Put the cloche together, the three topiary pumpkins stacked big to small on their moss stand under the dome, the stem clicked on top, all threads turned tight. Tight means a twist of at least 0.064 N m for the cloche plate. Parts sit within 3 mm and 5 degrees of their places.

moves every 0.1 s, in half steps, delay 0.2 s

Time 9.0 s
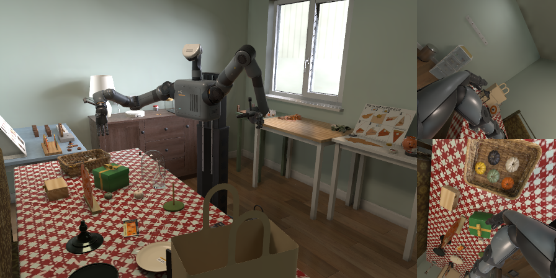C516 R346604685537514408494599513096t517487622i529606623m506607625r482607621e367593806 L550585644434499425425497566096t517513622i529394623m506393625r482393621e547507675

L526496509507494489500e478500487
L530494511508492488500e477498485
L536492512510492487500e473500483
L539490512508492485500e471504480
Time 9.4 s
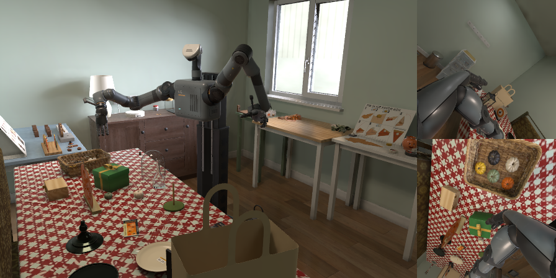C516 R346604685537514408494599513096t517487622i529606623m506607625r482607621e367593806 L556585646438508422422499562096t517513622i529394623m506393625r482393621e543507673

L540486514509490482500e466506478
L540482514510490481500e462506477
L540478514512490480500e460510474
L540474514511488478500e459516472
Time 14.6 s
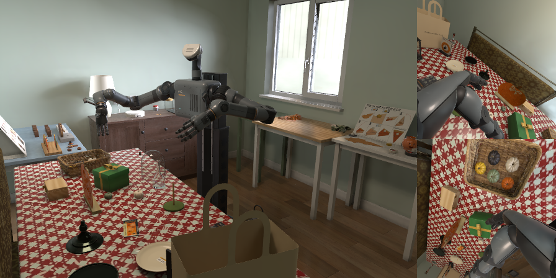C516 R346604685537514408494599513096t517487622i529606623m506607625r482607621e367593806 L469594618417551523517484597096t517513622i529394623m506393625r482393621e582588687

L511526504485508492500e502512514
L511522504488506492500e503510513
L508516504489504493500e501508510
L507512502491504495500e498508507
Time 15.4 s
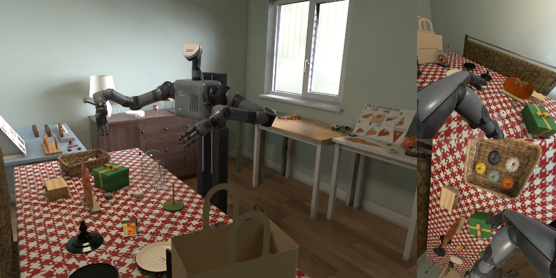C516 R346604685537514408494599513096t517487622i529606623m506607625r482607621e367593806 L473603619426564520526500597096t517513622i529394623m506393625r482393621e582594693

L500500500
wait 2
B496500506
B488500516
B478499530
R508494504500500500500 L509496505 B469499542
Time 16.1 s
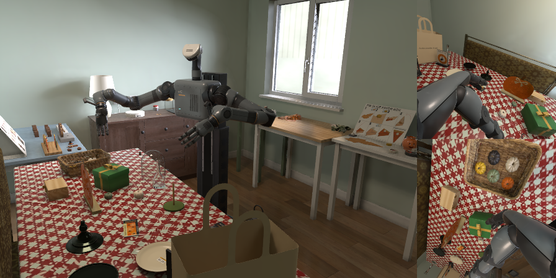C516 R346604685537514408494599513096t517487622i529606623m506607625r482607621e368593806 L474604619426564520525500597096t517513622i529394623m506393625r482393621e583593693

B461498552
R505496503 B455498559
R501500502 L503498503 B450497566
R500500500 B446496571
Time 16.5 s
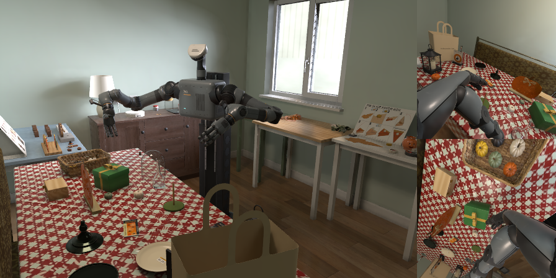C516 R361604680546514412493599512096t517487622i529606623m506607625r482607621e371593802 L494604627424564513516499599096t517513622i529394623m506393625r482393621e599593716

B443496575
B442496574
B443496573
L498498501499498498500 B445496572
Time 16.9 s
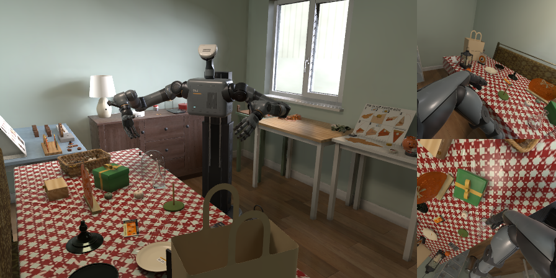C516 R400604674566514426491599510096t517487622i529606623m506607625r482607621e379593795 L542604654423564494492500600096t517513622i529394623m506393625r482393621e620593761

B449497566
L496500498 B455497558
B462498549
L496502495 B469498538
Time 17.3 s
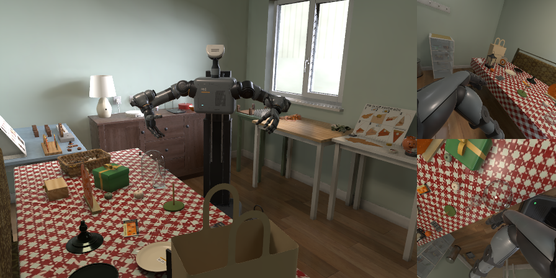C516 R436604677580514442488599508096t517487622i529606623m506607625r482607621e389593791 L579603690427564476469500595096t517513622i529394623m506393625r482393621e631594810

R495504497 B478499527
L496502495 B488499515
R495502497 L495502494500502500500 B496499506
B500499508
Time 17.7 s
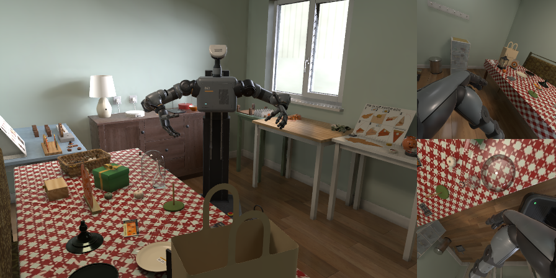C516 R456604683587514453488599506096t517487622i529606623m506607625r482607621e395593790 L596603714431564467457500591096t517513622i529394623m506393625r482393621e633594839

B501499520
R503500500 L503500500 B500499535
B500499547
R507496502 L507500505 B500499555
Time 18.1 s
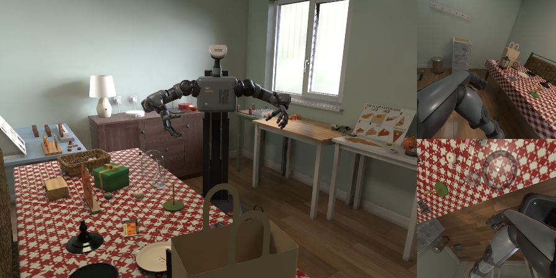C516 R457604683588514454488599506096t517487622i529606623m506607625r482607621e396593788 L597604715431564467457501590096t517513622i529394623m506393625r482393621e633594843

B500499561
L500500500 B500499567
B501499572
R501500502 B501499575
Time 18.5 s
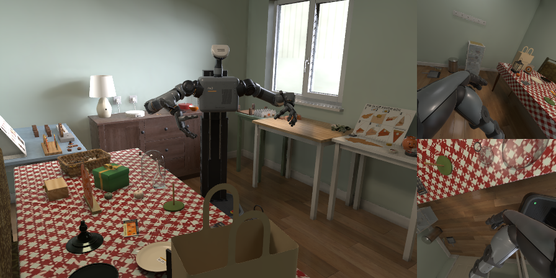C516 R485604676594514470487599504096t517487622i529606623m506607625r482607621e405593770 L617604731438564455442500582096t517513622i529394623m506393625r482393621e630594862

B500499578
B500499578
B500499576
B501499572
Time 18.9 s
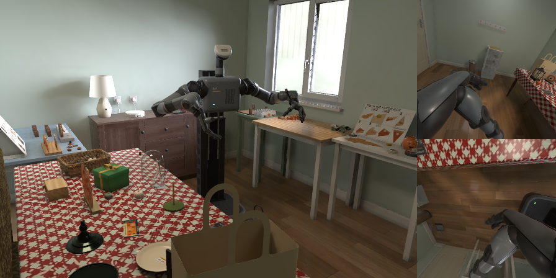C516 R517604673598514489486599502096t517487622i529606623m506607625r482607621e423593747 L635604754447564444427500569096t517513622i529394623m506393625r482393621e621594888

B501499567
B501499560
B501499551
R497498500 B501499540
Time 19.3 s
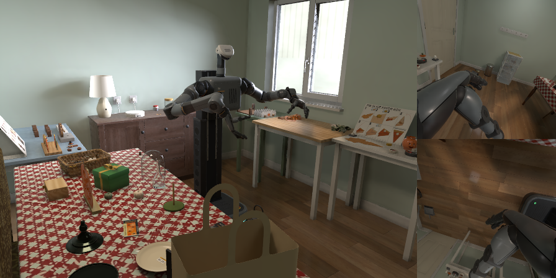C516 R557604680598514514486599498096t517487622i529606623m506607625r482607621e445593730 L652604787463564433413500549096t517513622i529394623m506393625r482393621e607594911

B500499531
L497500497 B500499519
R497500500 B501499508
R496500498 L499498496 B503499499
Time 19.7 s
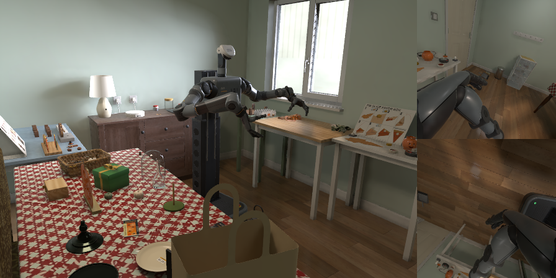C516 R578604687595514526486599496096t517487622i529606623m506607625r482607621e460593722 L658604806472564428407500536096t517513622i529394623m506393625r482393621e596594923

L499500496501500502500 B506499496
B510499495
B515499495
B519499494
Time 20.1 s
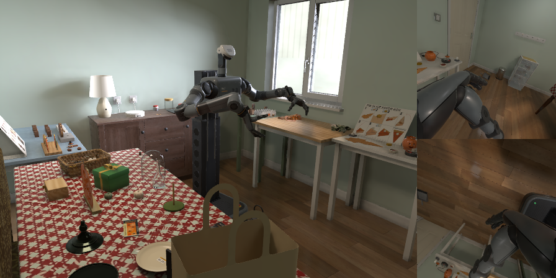C516 R578604686595514527487599496096t517487622i529606623m506607625r482607621e461593721 L658603806472564428407500536096t517513622i529394623m506393625r482393621e597594922

B523499493
B526499493
B531499492
B535500491
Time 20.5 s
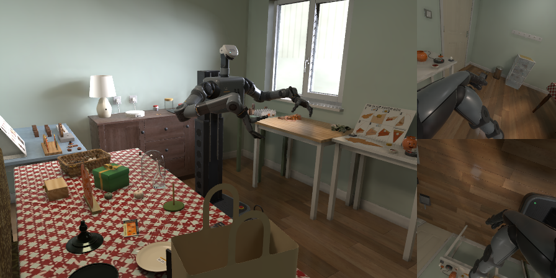C516 R578604678596514523486599497096t517487622i529606623m506607625r482607621e461593717 L662604793469564430408500540096t517513622i529394623m506393625r482393621e606594912

B538500489
B542500485
L502500499 B546500480
B550500478
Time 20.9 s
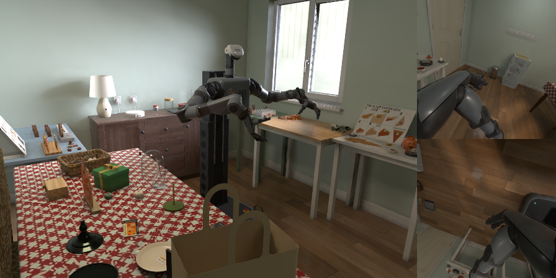C516 R579604666597514518486599497096t517487622i529606623m506607625r482607621e465593709 L668603777466564431410500544096t517513622i529394623m506393625r482393621e620594896

B552500476
R499502498 L500500497 B555500473
B558500470
B561499467
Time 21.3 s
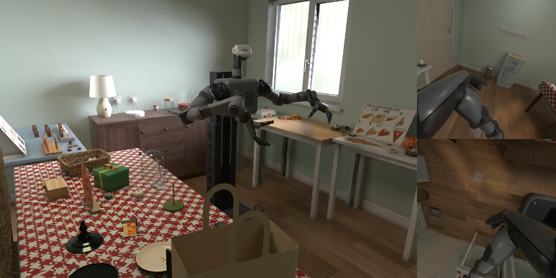C516 R579604645598514511486599498096t517487622i529606623m506607625r482607621e469593697 L677604750461564434414500551096t517513622i529394623m506393625r482393621e639593871

B563499465
B565499463
B568499462
R499500498 B569498459
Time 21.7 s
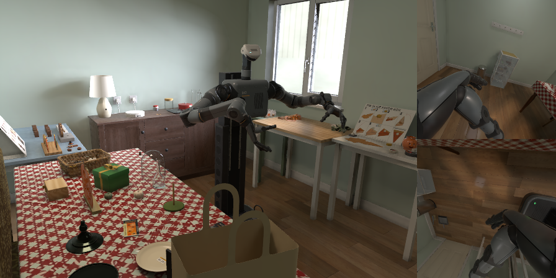C516 R577604617599514500486599500096t517487622i529606623m506607625r482607621e473593682 L686604709454564439420500560096t517513622i529394623m506393625r482393621e659593838

B570498458
B572498458
B573498459
L499500498 B574497457
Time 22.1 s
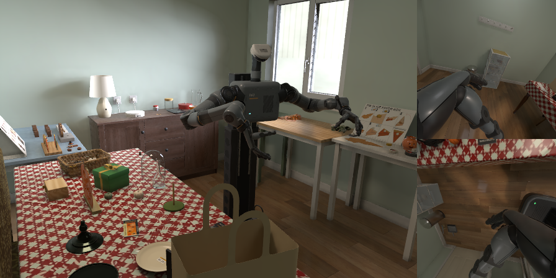C516 R570604588598514488486599502096t517487622i529606623m506607625r482607621e475593665 L690604667447564445428500569096t517513622i529394623m506393625r482393621e679593798

B575497456
B574497457
B575497459
B574497459
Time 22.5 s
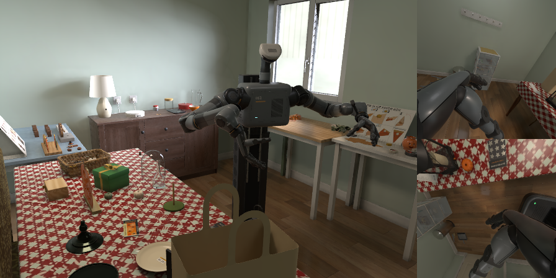C516 R559604558596514475486599503096t517487622i529606623m506607625r482607621e474593647 L688604620440564452437500578096t517513622i529394623m506393625r482393621e694593752

B573497459
B573497459
B572497460
B571497461
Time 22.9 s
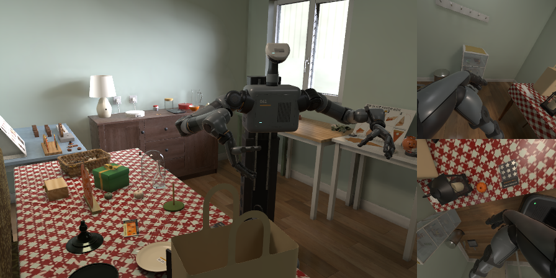C516 R544604529592514463487599505096t517487622i529606623m506607625r482607621e472593629 L680604575434564460448500585096t517513622i529394623m506393625r482393621e703593704

B569497461
B567497463
B566498464
B563498466
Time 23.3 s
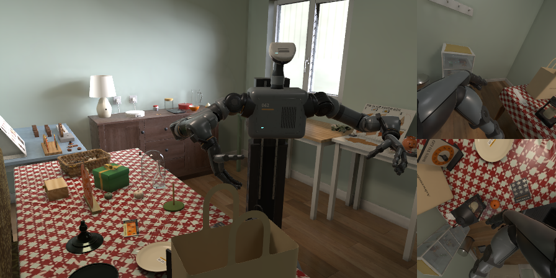C516 R526604504587514452488599507096t517487622i529606623m506607625r482607621e467593612 L667604532430564469459500591096t517513622i529394623m506393625r482393621e706593658

B561498466
B559498466
B556498469
B553498470
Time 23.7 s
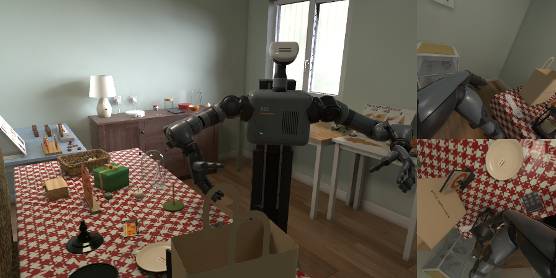C516 R508604483581514443488599508096t517487622i529606623m506607625r482607621e461593597 L651604496427564477469500595096t517513622i529394623m506393625r482393621e703593617

B550498473
B546498475
B542499478
L501498504 B539499480
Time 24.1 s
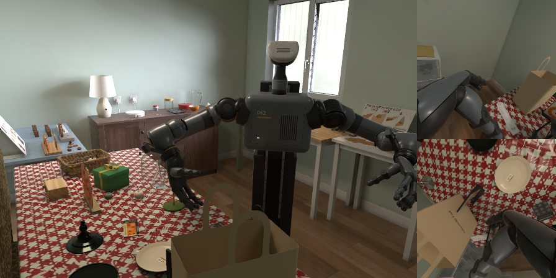C516 R492604469576514436489599509096t517487622i529606623m506607625r482607621e454593585 L636604470425564483477500597096t517513622i529394623m506393625r482393621e698593582

R503498503 B535499482
R503498500 L503500503 B531499483
L501500502 B527499486
B523499489
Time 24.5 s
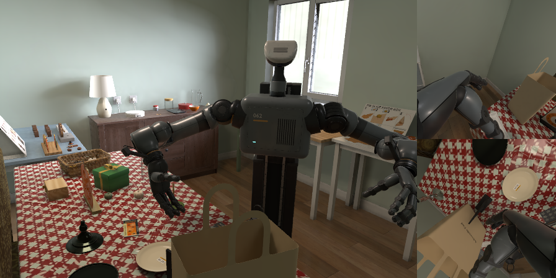C516 R477604457570514430490599510096t517487622i529606623m506607625r482607621e449593577 L620604447424564489485500599096t517513622i529394623m506393625r482393621e691593557

B519499491
B514500494
B510500496
B506500496
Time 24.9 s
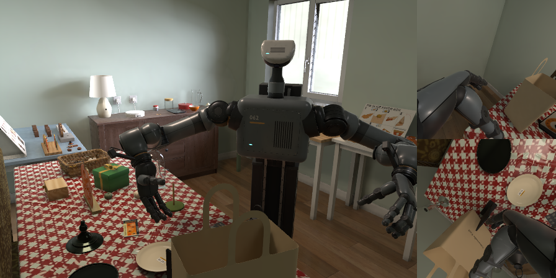C516 R468604451567514428490599510096t517487622i529606623m506607625r482607621e445593572 L611604435424564492489500599096t517513622i529394623m506393625r482393621e687593543

hold
hold
hold
hold
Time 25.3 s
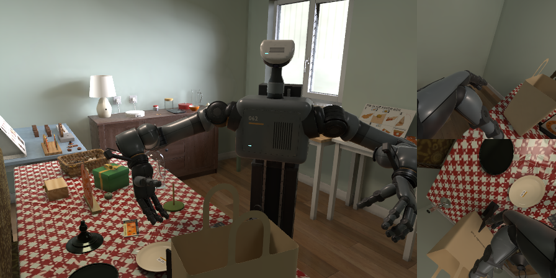C516 R467604449567514427490599510096t517487622i529606623m506607625r482607621e444593570 L609604432424564493490500599096t517513622i529394623m506393625r482393621e686593539

hold
hold
hold
hold
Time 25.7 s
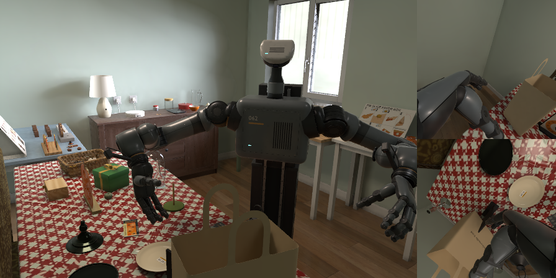C516 R467604449567514427490599510096t517487622i529606623m506607625r482607621e444593570 L609604432424564493490500600096t517513622i529394623m506393625r482393621e686594539

hold
hold
R485504510504506502500t500503501i500497501m500496500r500496500
R465510524508512504500t500509502i499491501m500490500r501491500
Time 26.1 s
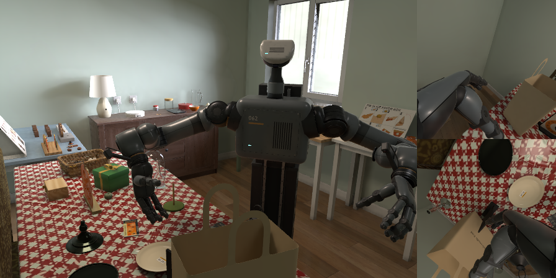C516 R466604450567514427490599510096t517487622i529606623m506607625r482607621e444593571 L609604432424564493490500600096t517513622i529394623m506393625r482393621e685594539

R447514536515520506500t500511502i499489501m500488500r501488500
R435518544518524506500t500511501i499488500m500488500r501488500
R428520547519528507500t500511500i499489500m500488500r501488500
R425520547522528508500t500510500i499488500m500488500r501488500
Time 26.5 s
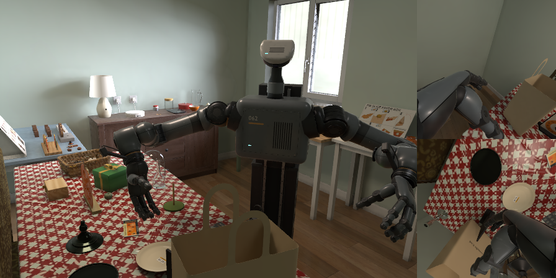C516 R457607455557522421489597520083t517496624i528596625m506597625r483597621e443590575 L609604432424564493490500600096t517513622i529394623m506393625r482393621e685594539

R422522550522530508500t500510500i499488500m500488500r501488500
R420522548522530508500t500511500i499489500m500488500r501488500
R423522548522530508500t500509500i499490500m500489500r501489500
R425520547520528509500t500509500i500495500m500495500r500495500
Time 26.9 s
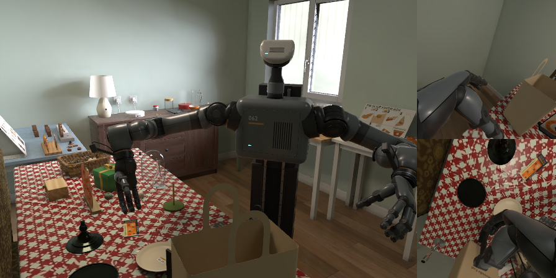C516 R440612466538538416490592537057t517508624i527581625m506582625r484582621e442584584 L609604432424564493490500600096t517513622i529394623m506393625r482393621e685594539

R432518541519526507500t500498500i500499500m500499500r500497500
R443516535516522507500t500508499i499494499m500497499r500499500
R447516531516520507500t500501500i500498500m500498500e511554491
R444516533516522507500t500505500e524610470
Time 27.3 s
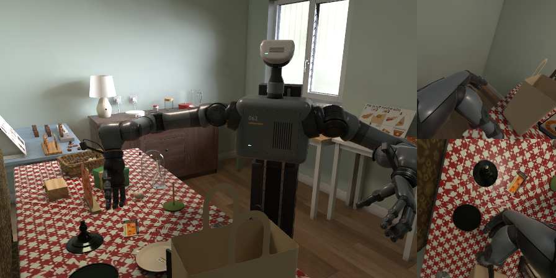C516 R423617475518552417494585552043t517515624i526575625m506575625r485574621e442578588 L609604432424564493490500600096t517513622i529394623m506393625r482393621e685594539

R444520533517522504500t500511498i500495499m500496500e527598464
R456516526514518504500t500502500i500501500m500500501e518554472
R473510517508512504500m500501500e510526484
R488504507m500502500
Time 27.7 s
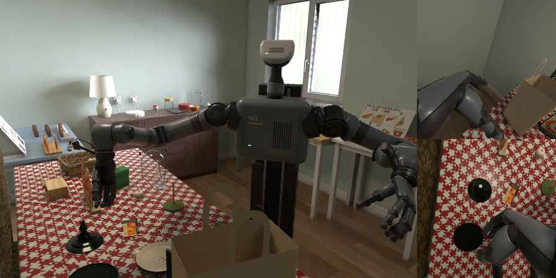C516 R410621483503562422500578562030t517524623i526570624m506571624r485574621e445594583 L609604432424564493490500600096t517513622i529394623m506393625r482393621e685594539

R498500501501502502500
hold
hold
R502522499
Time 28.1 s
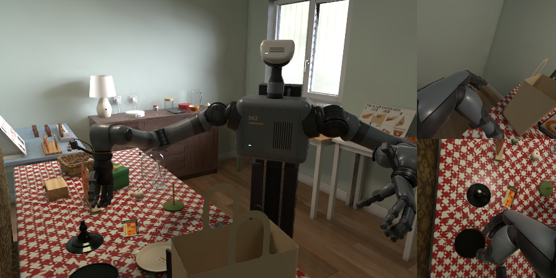C516 R408622484499564424501576564035t517521624i526573625m506573625r485574621e446597581 L609604432424564493490500600096t517513622i529394623m506393625r482393621e685593539

R506546498
R509570498
R510586497
R513598497
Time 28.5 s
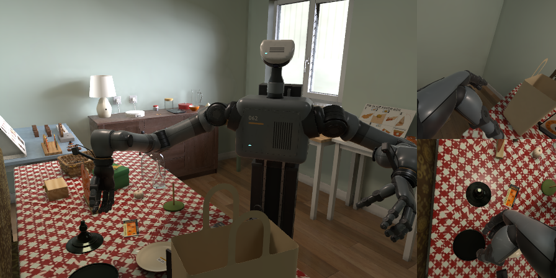C516 R409628484499564424501576564035t517521624i526573625m506573625r485574621e447599582 L609604432424564493490500600096t517513622i529394623m506393625r482393621e685593539

R515602496
R513596497
R512580498
R510562499
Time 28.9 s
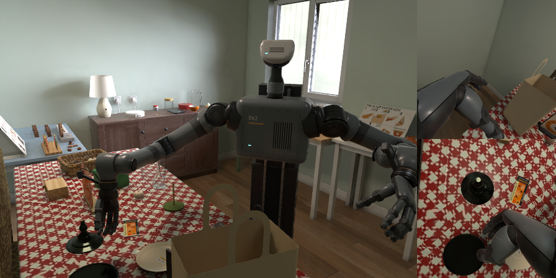C516 R412650483499565424501576565035t517521624i526573625m506573625r485574621e452606583 L609604432424564493490500600096t517513622i529394623m506393625r482393621e685593539

R506542501e506508501
R503522500
hold
hold
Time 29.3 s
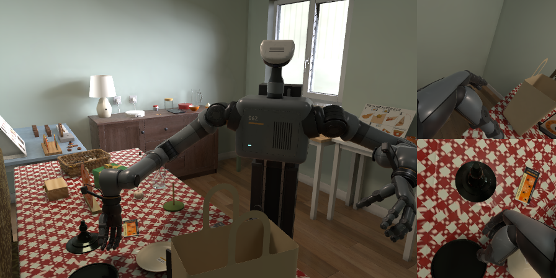C516 R413662483499564423501577564035t517521624i526573625m506573625r485574621e455610582 L609604432424564493490500600096t517513622i529394623m506393625r482393621e685593539

hold
R499516490
R502534480
R503540472
R500536469
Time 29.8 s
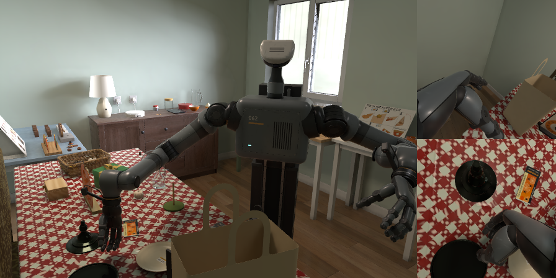C516 R413663482499564424501577564035t517521624i526573625m506573625r485574621e455611581 L609604432424564493490500600096t517513622i529394623m506393625r482393621e685593539

R500524469
R500512472
R501506470
R500502469
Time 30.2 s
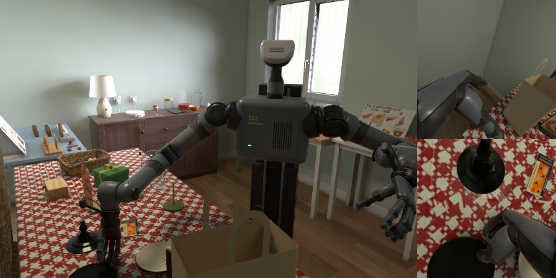C516 R413671475499564423501577564035t517521624i526573625m506573625r485574621e456613574 L609604432424564493490500600096t517513622i529394623m506393625r482393621e685593539

R498502470
R498502473
R500500484
hold
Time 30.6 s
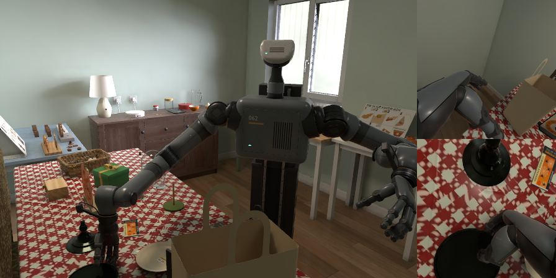C516 R413672469499564424501576564035t517521624i526573625m506572624r485574621e457613567 L609604432424564493490500600096t517513622i529394623m506393625r482393621e685593539

R500500500499500498500m500502501
R500502500
hold
Rt500504500i500497500m500498500r500497500
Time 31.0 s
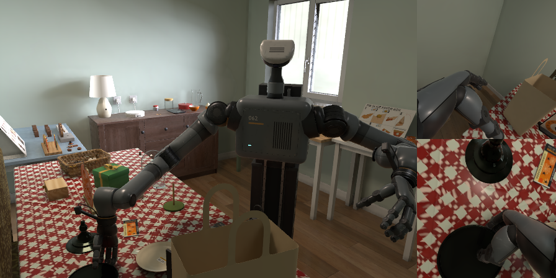C516 R413672467499564423501577564035t517521624i526573625m506572624r485574621e457613565 L609604432424564493490500600096t517513622i529394623m506393625r482393621e685593539

R500500500493500501500t500506500i500495500m500495500r500495500
R500500503484502500500m500495500r500495500
R499498506480502501500t500505500i500495500m500495500r500495500
R501496504480500501500t500505500i500495500m500495500r500495500
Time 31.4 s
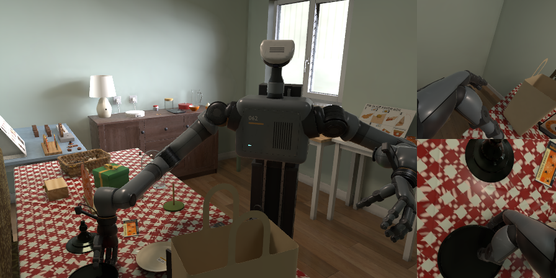C516 R413672466499561421501579561028t517525624i526570625m506569625r485570621e457613566 L609604432424564493490500600096t517513622i529394623m506393625r482393621e685593539

R501494504480500501500i500495500m500495500r500495500e504506536
R501496504480500501500t500505500i500495500m500495500r500495500
R499498506480500501500t500505500i500495500m500494500r500494500
R501498504479500499500t500505500i500495500m500494500r500494500
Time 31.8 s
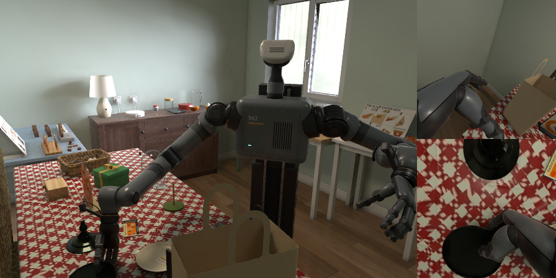C516 R414671467498551414502586551018t517530624i525565625m506564625r486565621e459615573 L609604432424564493490500600096t517513622i529394623m506393625r482393621e685593539

R501498504482500500500t500505500i500495500m500494500r501494500
R501498504486498502500t500505500i499495500m500494500r501494500
R498498501493500501500t500505500i499495500m500494500r501494500
R500500500t500506500i499494500r500495500
